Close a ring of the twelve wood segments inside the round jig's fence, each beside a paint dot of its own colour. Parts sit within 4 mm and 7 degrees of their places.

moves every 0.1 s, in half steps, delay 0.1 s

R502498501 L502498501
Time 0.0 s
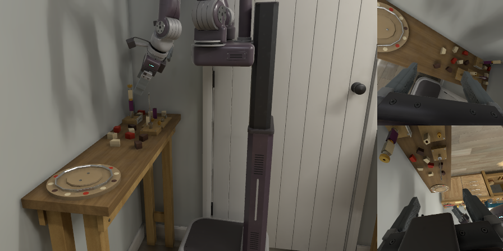C517 R459531628483577438598508482094e495423657 L452543519451581532502464593094e491430515

B500501503
B500505511
B500511522
B500517533
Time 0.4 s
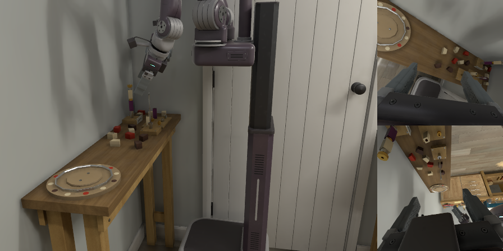C517 R458531625484576438598508484094e494423655 L454543517450581531500464593094e492430513

B500522543
B499527552
B499531561
B499534568
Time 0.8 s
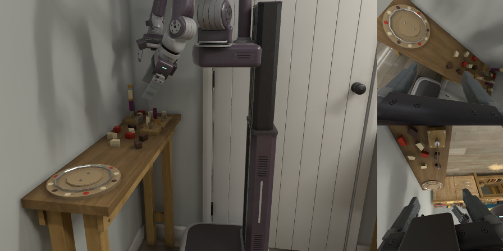C517 R452531604493577436600508497094e485423641 L463543495446581524487464592094e500430499

B499536573
B498538577
B498540580
B498541581
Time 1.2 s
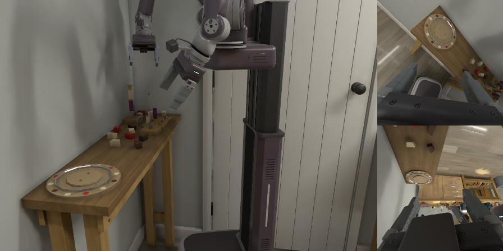C517 R450531563509577436597508522094e472423604 L487543461442581510464464586094e525430472

B498540580
B498539578
B498537574
B498534568
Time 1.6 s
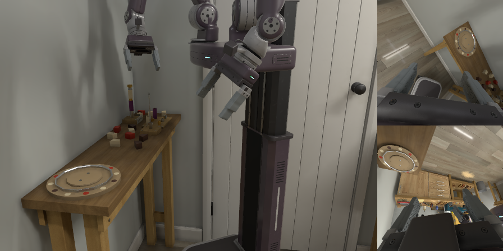C517 R457531530521577440591508542094e470423579 L514543437441581498448463577094e545430459

B499531562
B499527554
B499522545
B500517535
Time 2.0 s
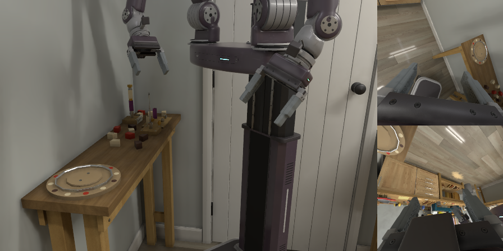C517 R469531502532577445581508558094e472423549 L542543422442581487434463566094e572430447

B500512524
B500506513
hold
hold
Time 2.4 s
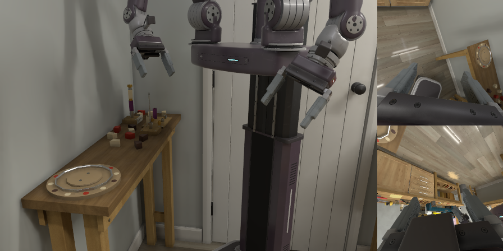C517 R472531495535577446578508562094e474423542 L550543419443581484431463563094e578430446

hold
hold
hold
hold
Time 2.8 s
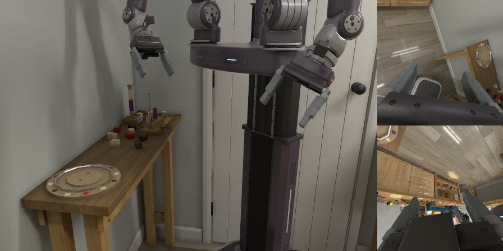C517 R472531496535577446578508562094e474423542 L549543419443581484431464563094e578430446

hold
hold
hold
R488514523511502509471
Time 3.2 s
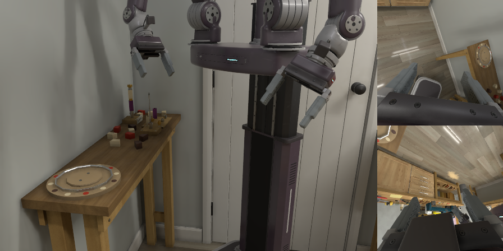C517 R472531496535577446578508562094e474423542 L549543419443581484431464563094e578430446

R476530546523502517500
R466540564530504522500
R460548574532504522500
R457550580532504522500
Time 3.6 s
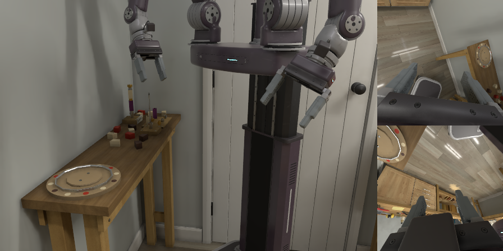C517 R466538505524588459579507561065e474422543 L549543419443581484431464563094e578430446

R457550580532504522500
R457550580534504523500
R457550580534504523500
R457548580534504523500
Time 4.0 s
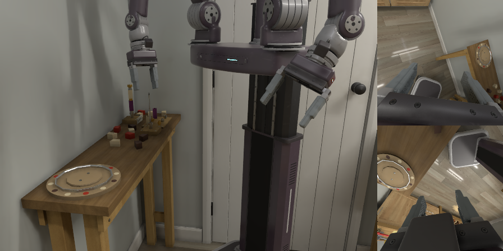C517 R457548522509598480579505560065e470425543 L549543419443581484431464563094e578430446

R456548581534504523500
R456546581534506523500
R457546580534506523500
R457546580536504522500
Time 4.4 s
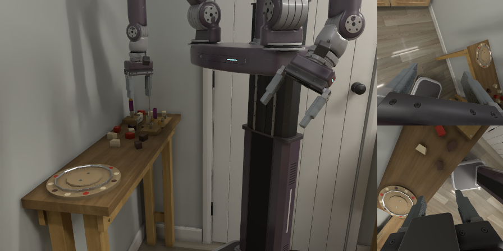C517 R448559538494600503581503559065e461431541 L549543419443581484431464563094e578430446

R458546582536504522500
R458544582534506523500
R459542580534506523500
R460542579534506523500
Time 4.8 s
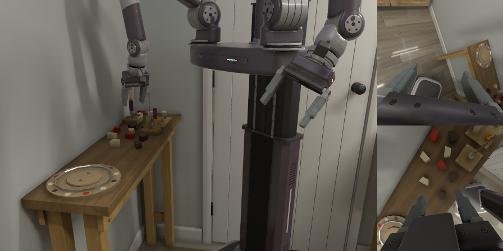C517 R438570557478593531583501556065e449447539 L549543419443581484431464563094e578430446

R463542576534504521500
R466540568534504521500
R471534557533504520500
R479528543533504520500
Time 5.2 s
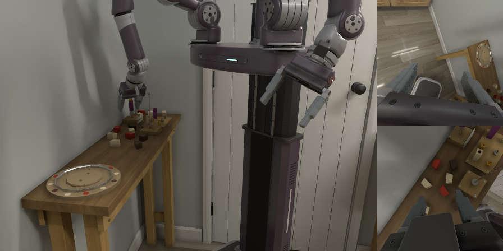C517 R431577570469581550585500553065e443460538 L549543419443581484431464563094e578430446

R486520529531504520500
R494510515520504513500
hold
hold
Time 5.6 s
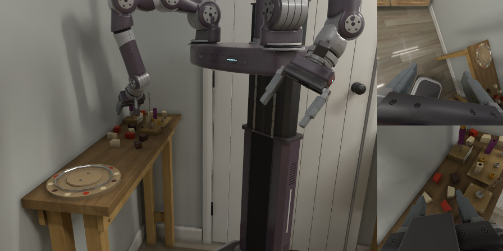C517 R429581575463567564586499551065e442474534 L549543419443581484431464563094e578430446

hold
hold
hold
R503498503
hold
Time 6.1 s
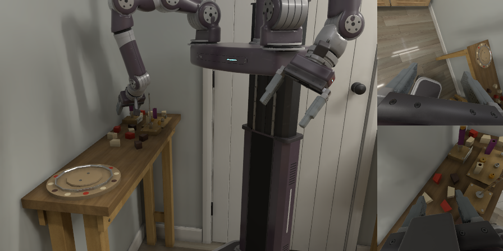C517 R429581575462567564586500551065e442474534 L549543419443581484431464563094e578430446

hold
hold
R498512530
R496526559
R493538582499502502500
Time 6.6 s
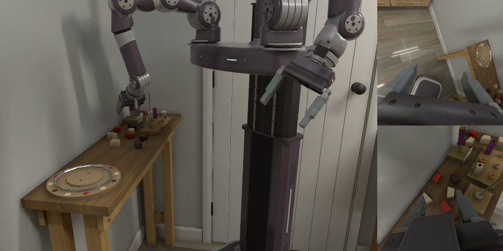C517 R429582577462567564586500551065e441475536 L549543419443581484431464563094e578430446

R491544592
R493546588
R496542576500502500500
R498536556
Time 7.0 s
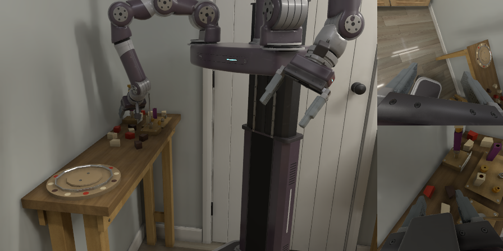C517 R427591595463567565587500550065e435484556 L549543419443581484431464563094e578430446

R500530535
R502516516
hold
hold
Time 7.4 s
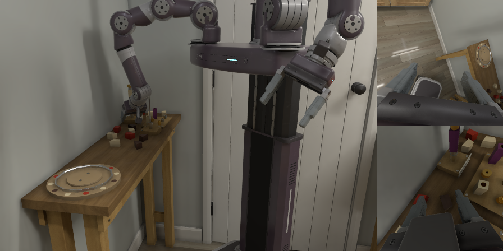C517 R426597603464567565587500549065e435491565 L549543419443581484431464563094e578430446

hold
hold
R496516509
R491532516500500500497
R492538514
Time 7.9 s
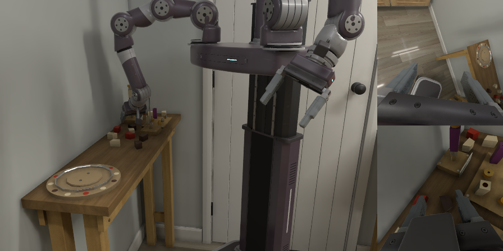C517 R426599604464567565587500549065e435492566 L549543419443581484431464563094e578430446

R496534509
R500526504
R501516503
R500506500
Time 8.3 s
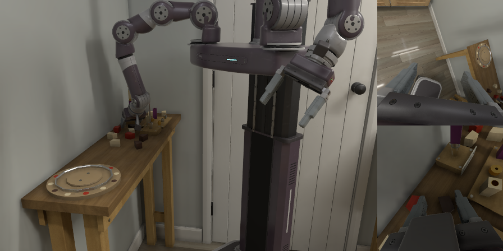C517 R425606606464567565587500549062e436499569 L549543419443581484431464563094e578430446

hold
hold
R502498501500500500460
R502498501500500500460
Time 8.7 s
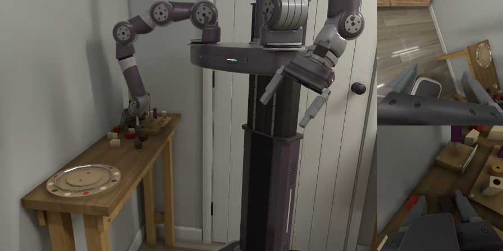C517 R424607606464567565587500549062e436500569 L549543419443581484431464563094e578430446

R502498501500500500460
R502500501500500500476
hold
hold
R501468498
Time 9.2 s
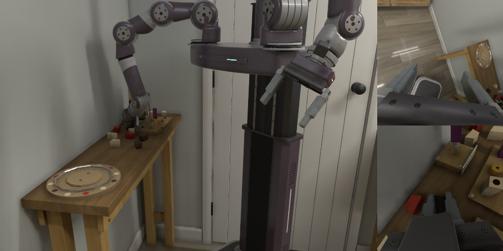C517 R425607606464566565587500549024e436500569 L549543419443581484431464563094e578430446

R501436492500498500500
R500426474500490500500
R500434454500480500500
R498450438502470501500
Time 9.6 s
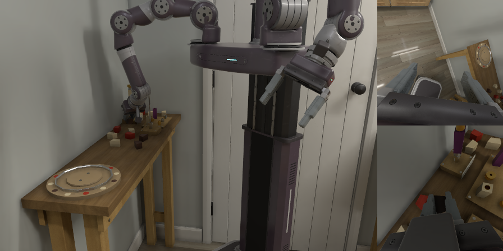C517 R424595602460567563584500554024e435490567 L549543419443581484431464563094e578430446

R498466429499466502500
R497478425499464502500
R496486422500464500500e504498441
R497492420500464500500
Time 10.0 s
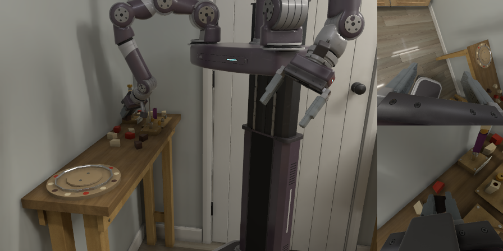C517 R424588585444566550567500575024e436484553 L549543419443581484431464563094e578430446

R500496419500462500500
R500498419500462500500
R500498419497462501500
R500498419497460501500
